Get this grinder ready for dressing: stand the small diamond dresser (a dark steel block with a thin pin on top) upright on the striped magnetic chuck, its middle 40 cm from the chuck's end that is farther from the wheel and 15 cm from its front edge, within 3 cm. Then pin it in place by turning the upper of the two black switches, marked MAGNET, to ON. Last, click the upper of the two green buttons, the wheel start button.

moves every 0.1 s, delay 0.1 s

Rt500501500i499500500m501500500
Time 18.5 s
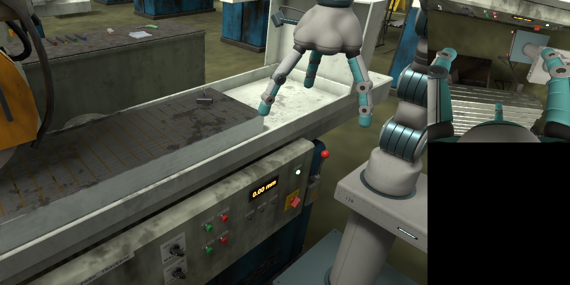C532 R551569395498600502595502531185t500394679i591553679m409553679e638538446

R499500502500502500500t500512500i490494500m510494500
R498500506500505501500
R497500510500510501500t500511499i491495499m509495499
R496500514499514502500t500507499i491495499m509495499
R494502518499518502500t500506500i490495500m510494500
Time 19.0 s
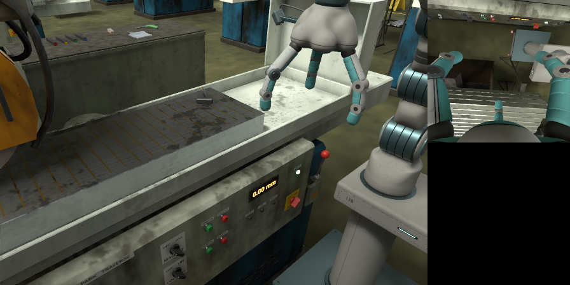C532 R550569399496600502598503517162t500409679i579546679m421546679e639537448

R493501523499522503500t500505500i490494500m510494500
R491502527498526503500t500506500i489494500m511494500
R490501531498530504500t500507500i490494500m510494500
R490502533498532504500t500508500i490494500m510494500
R490502534497533504500t500508500i490494500m510494500
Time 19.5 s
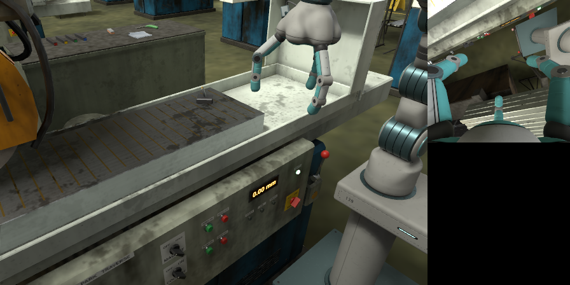C532 R545570415491600501593509465131t500419679i563537679m437536679e645536453

R489503535496534504500t500509500i490494500m510494500
R489502535496534504500t500509500i490494500m510494500
R489502534496534504500t500509500i490494500m510494500
R489502534496534504500t500509500i490494500m510494500
R489503534495533504500t500511500i490494500m510494500
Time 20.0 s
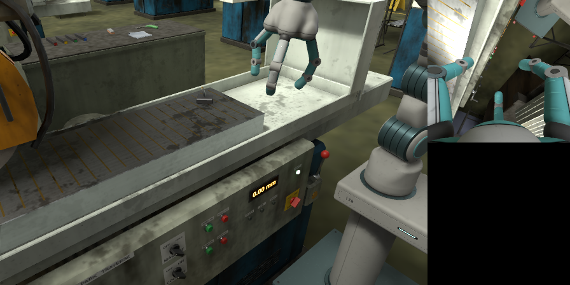C532 R539572435484599501550509414100t500433679i548528679m452528679e649536456

R489502535494533504500t500512500i496497500m504498500
R489502535494533504500t500512500i496497500m505498500
R489503534494533504500t500512500i497498500m503498500
R489503534493534504500t500502500i495497499m505497499
R488503535493534504500t500511498i482490495m517490495
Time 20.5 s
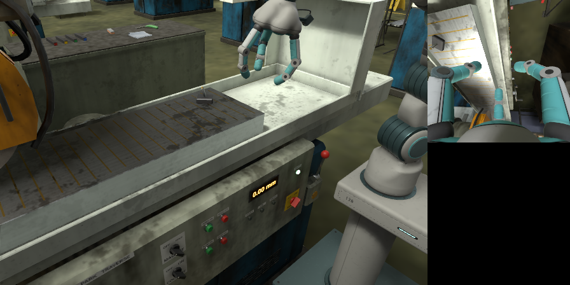C532 R533573454477597500487497401077t500450679i541523679m459523679e651536456

R488503535492533504500t500504499i495497499m505497499
R488504534492532504500t500515496i486492495m514492495
R488504533492533504500t500499501i509506503m491505503
R488505533491533504500
R488506534490532503500
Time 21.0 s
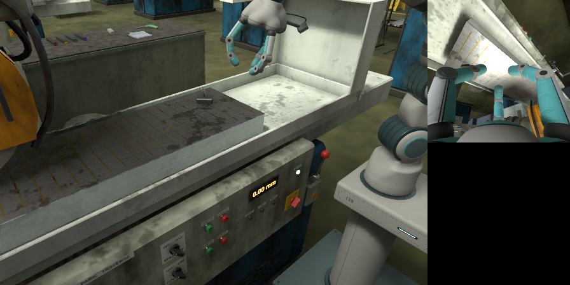C532 R526576473470595500431479431064t500456678i535521678m464520678e649536456

R487506534489532503500
R487507533489533504500
R487508533489532504500i501500500
R486509533489532504500
R486510532488532503500
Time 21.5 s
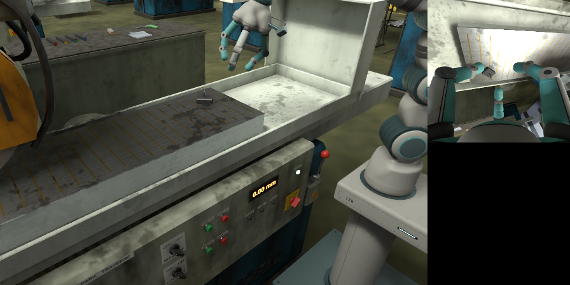C532 R518580492464593499407464490073t500454679i540523679m460523679e642537458

R486510531487532503500
R485513531487531504500
R485513529487531504500
R484515527487530503500
R485515524488528503500
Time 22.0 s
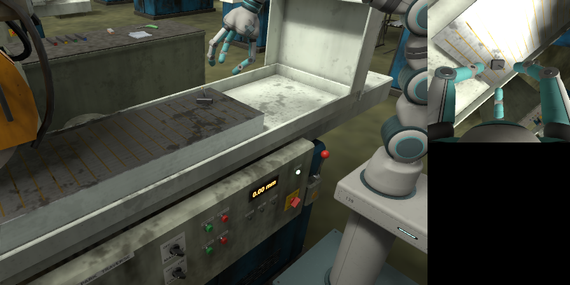C532 R510587509458591499423465554073t500454679i540523679m460523679e634538462

R487514521489525503500
R489513517490520503500
R490512513492516502500
R492509509494513502500
R495507505495509502500
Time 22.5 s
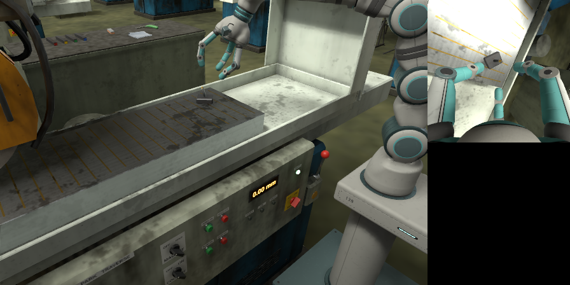C532 R504594518454589499450475583073t500454679i540523679m460523679e628540465

R497504503497505501500
hold
hold
hold
hold
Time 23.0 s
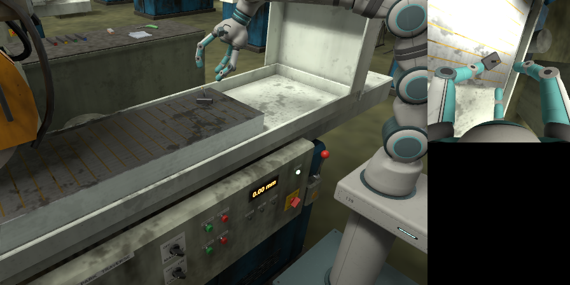C532 R503595519453588499455477586073t500454679i540523679m460523679e628540465

R495509497500502500500
R489520494500503500500
R483531492500504500500
R481536493500505500500
R483533496501504500500
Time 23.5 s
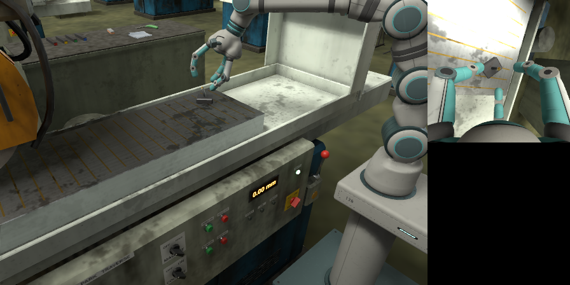C532 R496608516454589502460477589073t500454679i540523679m460523679e623542465

R486525499
R490518501500500501500
R493513500
R497505500
hold
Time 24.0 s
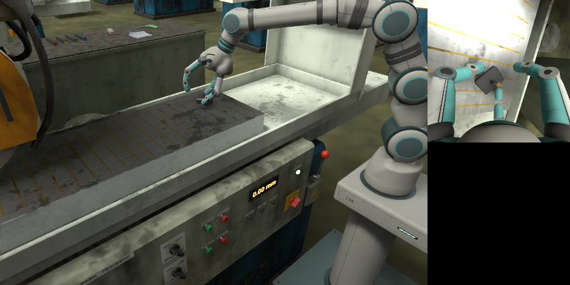C532 R491617516453588503461477589073t500454679i540523679m460523679e619543466

hold
Rt500504500i495497500m505497500
R500500500
R500501500t500504500i495497500
Rt500504500i495497500m505498500
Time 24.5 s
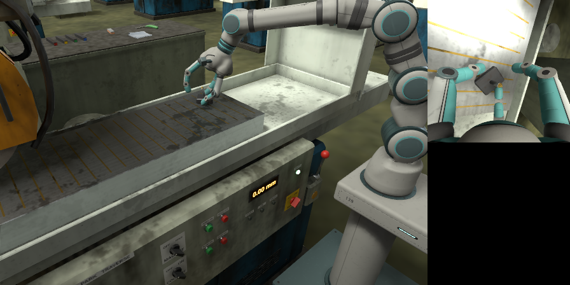C532 R491617516453588503461477589064t500457679i536521679m464520679e619543466

Rt500504500
Rt500500501i499499499m501499499
Rt500504499i494496498m506496498
Rt500501500i499500500m501499500
Rt500505498i494497498m506496498
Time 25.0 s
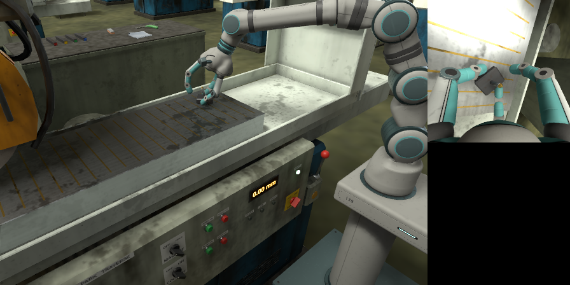C532 R491617516453588503461477589053t500462678i530517678m469518678e619543466

Rt500501501i502502501m499501501
R500500500t500504501i497498501
Rt500501500i499499500m502499499
Rt500506497i491494496m510494496
Rt500511494i485491492m518489492
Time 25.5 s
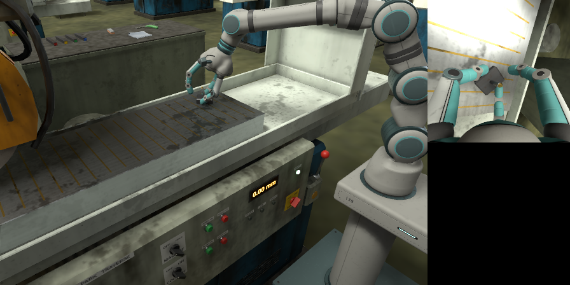C532 R491617516453588503461477589048t500464678i527515678m470518678e619543466

R500499500t500513494i485491492m518489491
R500490500t500514495i488494495m517488492
R500481500i494497498m514486492
R500477500t500514495i498499500m512484493
R501479500
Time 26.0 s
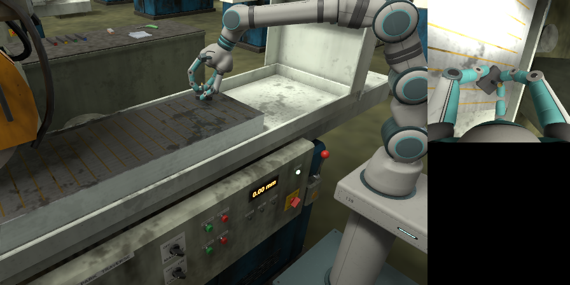C532 R491612516453588503461477589032t500466678i511507670m476520677e619543466

R500486500
R500495500m511482492
hold
hold
R494498492
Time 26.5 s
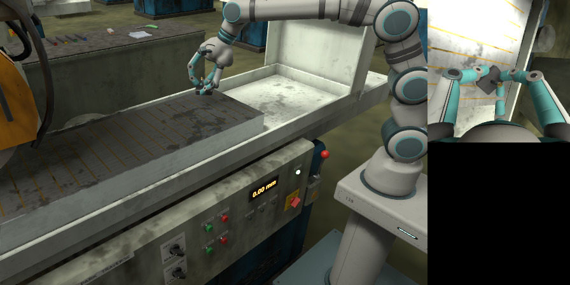C532 R491609516453588503461477589033t500466678i511507671m475519678e620543466

R486498483
R478498474m511482492
R472498468
R468497463500499500500
R467498461m511481491
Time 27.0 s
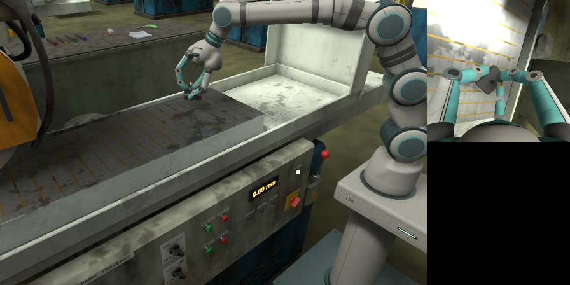C532 R478608501454589502461477589033t500466678i511507671m474518678e611546463

R467497461500499500500
R467497461t501513495m510481492
R467498461500499501500
R466498461
R466497461500499501500
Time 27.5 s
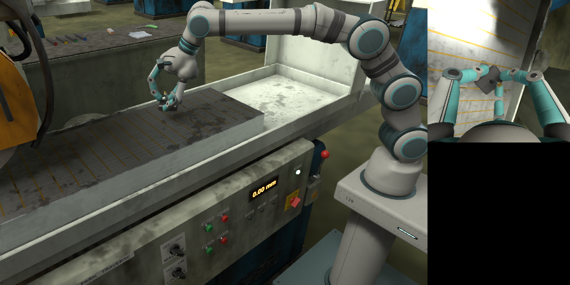C532 R458608479454589502459476588034t500465679i511507671m472516678e596555458

R467498461i501501501m512484492
R468501462499499500500
R470505465t501513495i502501501m511484492
R479513477t501513495m510484493
R489519488t501513495
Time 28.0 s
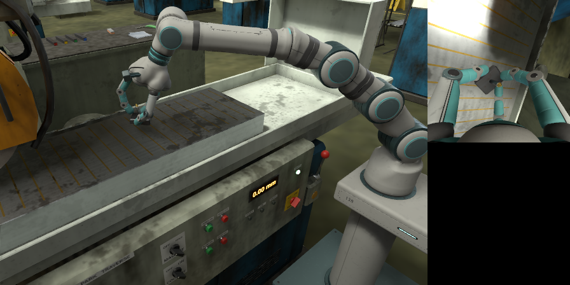C532 R442611461454589502458477588036t500464679i513507672m472516678e579571451

R496517496t501513495m510485493
R500514499t501510496m509490495
R501506501t500503499m503496498
Rt500499500m500501500
Rt500497500i503502500m498501500
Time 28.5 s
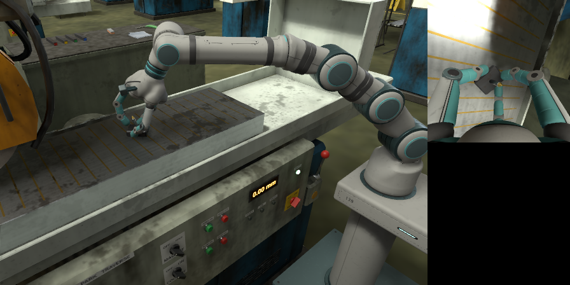C532 R441617460453588501458477588038t500463679i513508672m471517679e580570450

R500501500t500496500i504502501m496502500
hold
Rm498501500
Rt500502500i510506504m499501500
Rt500497500i517510505m496503500
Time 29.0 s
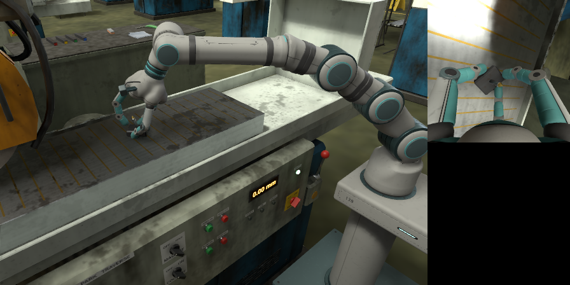C532 R441617460454589501458477588046t500460679i518510673m467518679e579570450

Rt500494500i520512505m493505500
R500499500i515509503m493504500
Ri509505502
hold
hold
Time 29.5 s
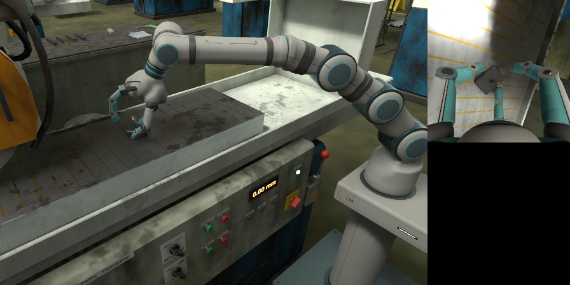C532 R441617460454589501458477588072t500454679i539522679m460523679e579571450

Ri501501500
R500499500
hold
R500499500
hold
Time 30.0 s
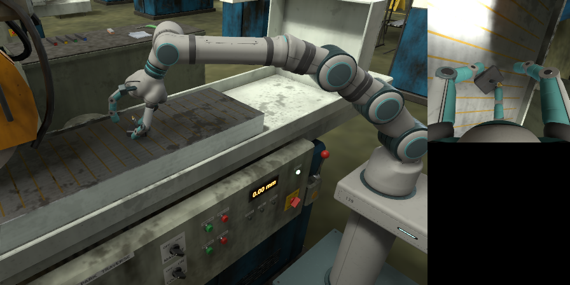C532 R441617460454589501458477588073t500454679i540523679m460523679e579571450

hold
R505490500
R511480500501499500500
R517468499503498499500
R521465496506496497500
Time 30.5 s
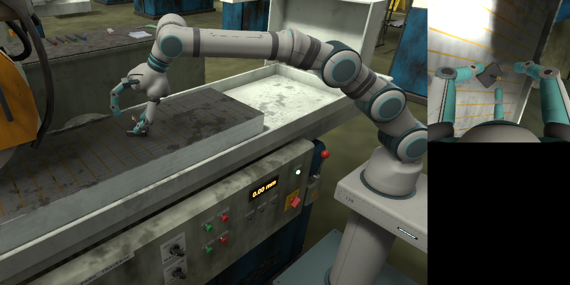C532 R445609459454589502457475587073t500454679i540523679m460523679e583566450

R524467488510493495500
R526477479513491493500t500506500i496497500m505497500
R525488471514491492500
R523496467514490492500
R522500466514490491500t500504500i496498500m505497500
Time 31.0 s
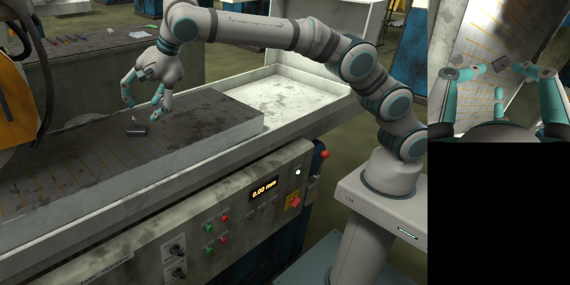C532 R459598447463592516440463571063t500460679i536521679m464521679e588562442

R521501467514491492500t500503500i496498500
R520501468514490492500t500505498i495497498m505497498
R520501470514490492500t500501500i498499500m501499500
R519501471514491492500
R519501471514491492500m499501501
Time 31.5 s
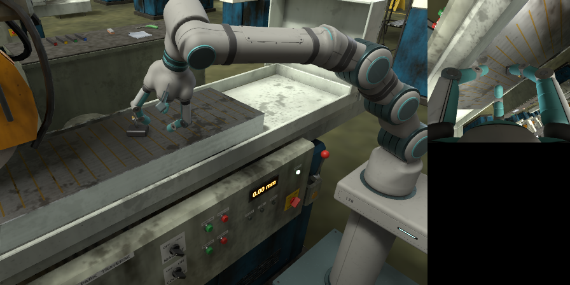C532 R470598431472590535422458547055t500463679i532519678m468518679e591563432

R519501471514490492500
R519500472514490492500
R518502472514490492500
R517504472514491493500
R517504473514491493500
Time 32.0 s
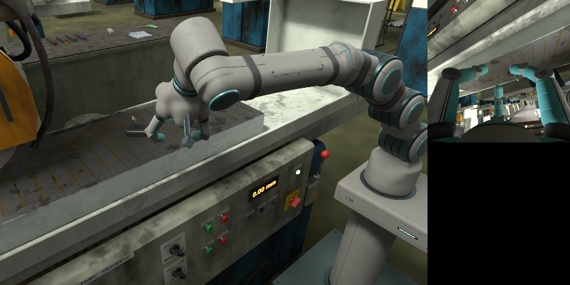C532 R480599415476582553410461519055t500463679i533519679m468519679e593566421

R517505473514490492500
R517507473514490492500
R516509474514491493500
R516510475514491493500
R515513475514490492500
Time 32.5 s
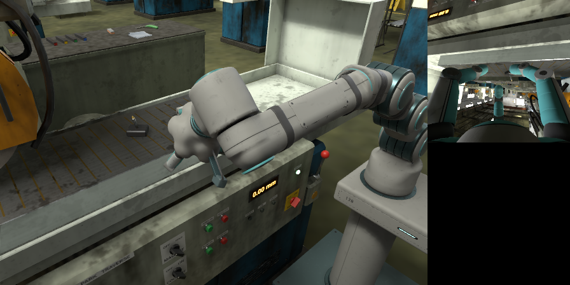C532 R489602401476569569404474492055t500463679i533519679m468519679e596570411

R514515476514490492500
R513517477514490493500
R512519478514490493500
R511522479514491493500
R509525481514491493500
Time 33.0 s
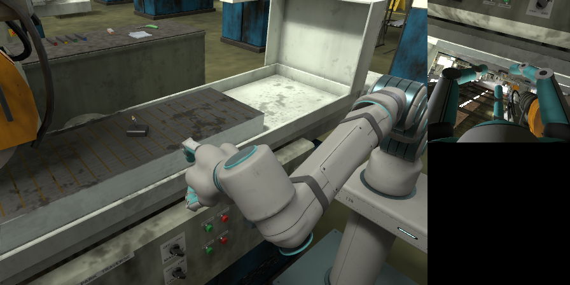C532 R496612388470552580405493469055t500463679i533519679m468519679e599575403

R508526483514490492500
R506528485514490492500
R504530486514490493500
R502532489514490493500
R501532491513490493500
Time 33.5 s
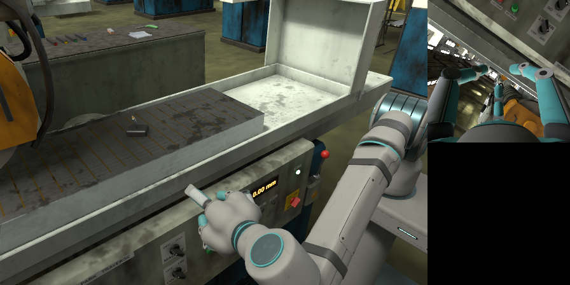C532 R498627380461535585414518453055t500463679i533519679m468519679e600582396

R500533492513490493500
R500534492514490493500
R500535493514490493500
R500536493514490493500
R500536493513490493500
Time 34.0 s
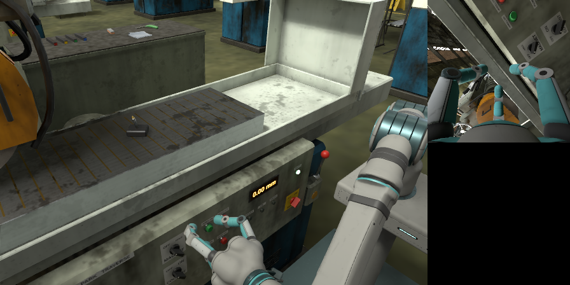C532 R498646375448519584428543446055t500463679i533519679m468519679e600591392

R499538493513490492500
R498539495514489492500
R496541498514489493500
R493540503513490493500
R491539508512491493500
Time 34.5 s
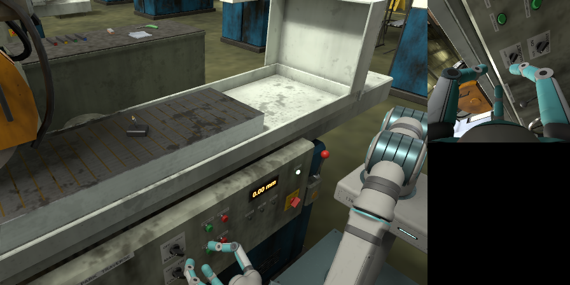C532 R495668374435506576447567448055t500463679i533519679m468519679e598601389

R491531509509493495500e491510500
R493522508505496497500
R496510505502498499500
hold
hold
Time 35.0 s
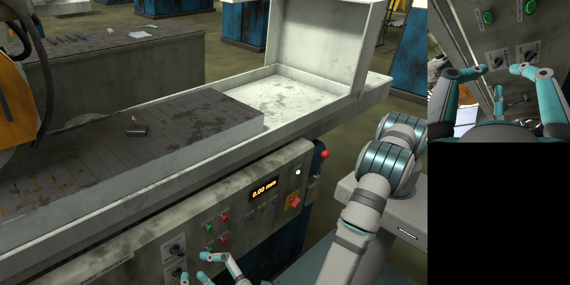C532 R492678377430503571454574452055t500463679i533519679m468519679e595605389

hold
R493500506
R486500513
R480501520
R478501522
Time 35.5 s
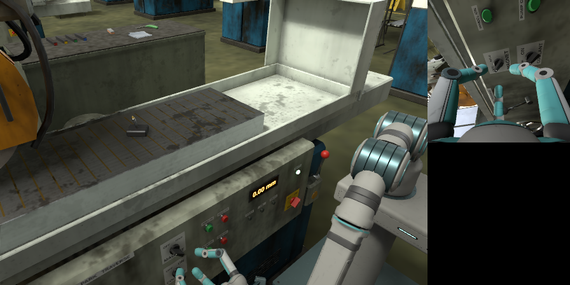C532 R487678382430503571454574452055t500463679i533519679m468519679e592605392

R481501520
R486500515
R489500511
R491500508
R495500504
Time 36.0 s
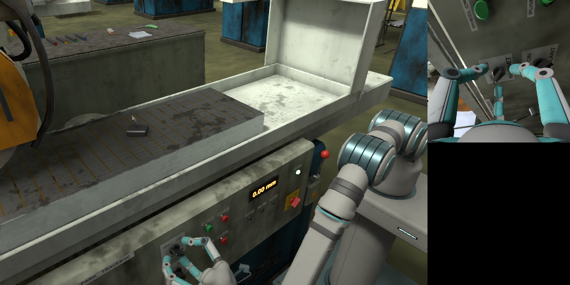C532 R479678390430503571454574452055t500463679i533519679m468519679e588605397

hold
hold
Rt500505500i496498500m504497500
hold
Rt500505500i496498500m505497500
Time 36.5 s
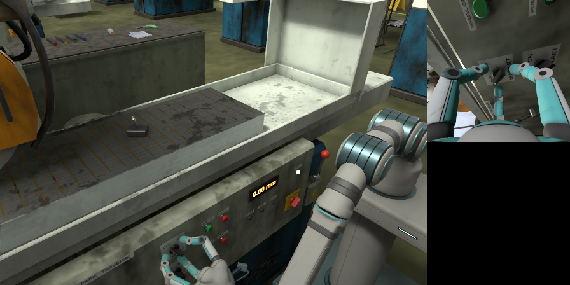C532 R479678390430503571454574452049t500466679i530517679m470517679e588605397

Rt500505500i496498500m505498500
Rt500505500i496498500m505498500
Rt500505500i496498500m505497500
Rt500505500i496497500m505497500
Rt500505500i496497500m505497500
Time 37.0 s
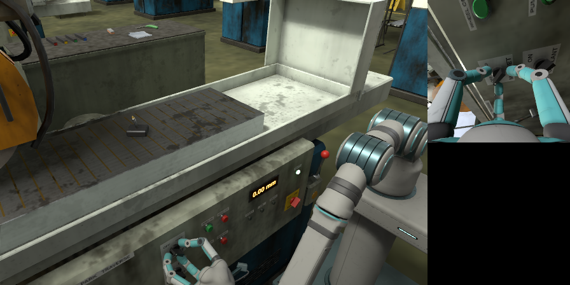C532 R479678390430503571454574452035t500473679i525515679m477513679e588605397

Rt500505500i496497500m505497500
Rt500505500i496498500m505497500
Rt500505500i499500500m505497500
Rt500500499m505497500
Rt500503498i496497498m503498498
